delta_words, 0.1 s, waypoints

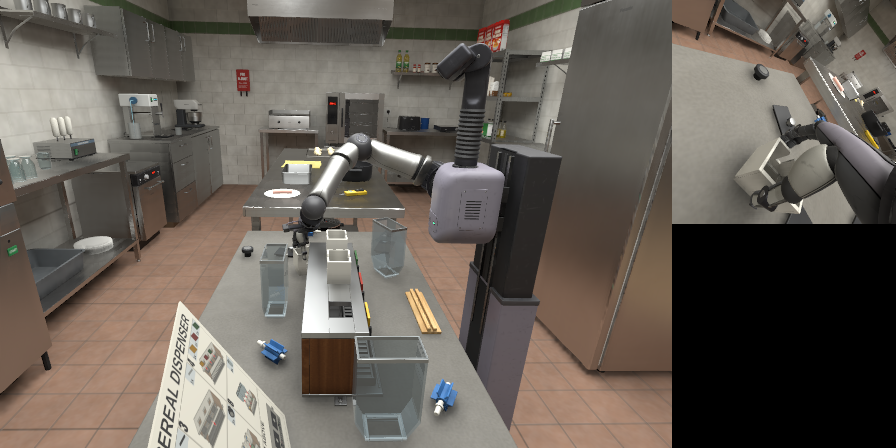R -105 487 1118, 0 100 1, -37 0 93, 72, tips 12 -3 104, 20 81 106, 5 81 105, -8 34 55. Base. Camera 563, 1 33 94, 100 -2 0

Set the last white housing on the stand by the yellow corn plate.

R down 5 tipaway 0 open 1t500500500i501500500m500500500r500500500 B501499500
